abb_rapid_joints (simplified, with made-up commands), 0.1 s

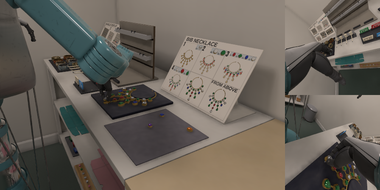R joints 18 45 -35 97 75 -60 -56, 382 -224 37, 0 0 -100, 26 97 0, 5, tips 15 32 124, 16 61 125, 7 44 67. L joints 8 40 -1 143 32 -101 32, 372 283 238, 0 0 -100, -100 0 0, 96, tips 15 12 123, 21 -106 124, 4 -106 125. Torso joints 399. Base. Camera -297 -807 418, 80 47 -39, 51 -86 0
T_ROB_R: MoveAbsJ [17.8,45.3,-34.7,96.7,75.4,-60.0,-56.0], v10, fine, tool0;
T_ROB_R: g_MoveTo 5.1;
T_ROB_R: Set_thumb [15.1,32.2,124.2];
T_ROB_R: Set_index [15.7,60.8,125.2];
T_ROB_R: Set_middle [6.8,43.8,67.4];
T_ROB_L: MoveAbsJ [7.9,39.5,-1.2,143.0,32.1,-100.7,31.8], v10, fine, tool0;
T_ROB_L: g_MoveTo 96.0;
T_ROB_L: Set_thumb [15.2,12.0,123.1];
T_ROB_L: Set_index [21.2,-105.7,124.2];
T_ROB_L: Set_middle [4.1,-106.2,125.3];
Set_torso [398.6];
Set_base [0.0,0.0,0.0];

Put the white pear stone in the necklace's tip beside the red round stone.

T_ROB_R: MoveAbsJ [17.1,45.2,-34.5,96.3,74.9,-58.7,-55.6], v30, fine, tool0;
T_ROB_R: g_MoveTo 0.3;
T_ROB_R: Set_thumb [15.8,37.3,122.8];
T_ROB_R: Set_index [16.3,56.2,123.9];
T_ROB_R: Set_middle [6.7,43.8,67.2];
